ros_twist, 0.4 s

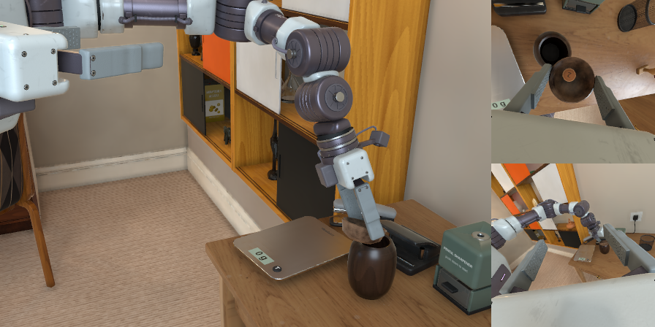R 424 -74 496, 19 98 -7, 98 -20 -6, 104. L 647 279 156, 39 -3 -92, 50 -83 24, 75. Camera 738 -490 582, -34 86 -38, 93 37 0

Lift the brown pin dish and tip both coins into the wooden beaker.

right_twist: {linear: {x: 0.000, y: 0.000, z: 0.000}, angular: {x: 0.00, y: 0.00, z: 0.00}}
right_gripper: {position: 0.104}
left_twist: {linear: {x: 0.004, y: 0.001, z: 0.002}, angular: {x: -0.19, y: 0.07, z: 0.07}}
left_gripper: {position: 0.065}
